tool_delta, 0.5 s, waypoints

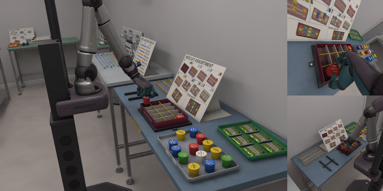R -23 527 1421, -3 100 6, 88 6 -47, 22, tips 17 21 107, 17 71 108, 6 45 64, -10 42 57, -21 41 52. Base. Camera 1460, -3 34 94, 100 7 0

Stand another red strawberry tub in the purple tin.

R499500510500500500485t500503498i501496498m500500501r500499500l500500501 B500500500
